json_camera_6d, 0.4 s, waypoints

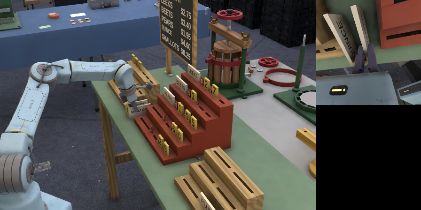R -100 15 1728, 27 79 55, 37 44 -82, 8. Base. Camera 893, -3 -88 -48
{"arm": {"position": [-0.100, 0.015, 1.728], "rotation": [0.891, -0.421, 0.173, 0.367, 0.439, -0.820], "gripper": 0.008}, "base": [0.000, 0.000, 0.000]}

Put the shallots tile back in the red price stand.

{"arm": {"position": [-0.099, 0.016, 1.726], "rotation": [0.890, -0.421, 0.173, 0.367, 0.439, -0.820], "gripper": 0.016}, "base": [0.000, 0.000, 0.000]}
